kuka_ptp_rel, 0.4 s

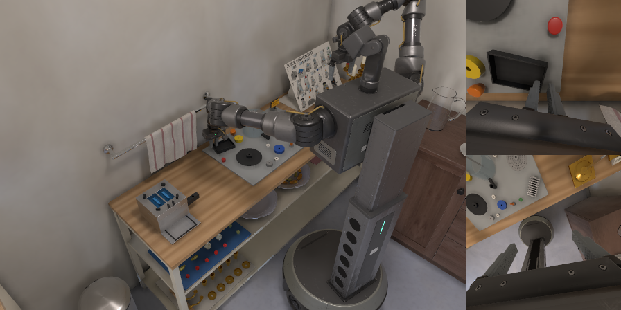R joints 149 28 -122 133 -55 38 -168, 372 -200 1177, 0 0 -100, 0 -100 0, 110. L joints 81 28 -112 57 -53 1 120, 668 340 798, 20 -1 -98, 5 100 0, 16. Torso joints 760. Base. Camera -732 1023 2094, 65 -37 -66, -52 -85 -4

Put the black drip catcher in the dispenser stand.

R: PTP_REL {A1 0.09, A2 -0.12, A3 0.17, A4 0.12, A5 0.08, A6 0.06, A7 0.32}
L: PTP_REL {A1 -2.28, A2 -4.66, A3 -1.41, A4 -9.66, A5 -1.37, A6 5.48, A7 -3.06}
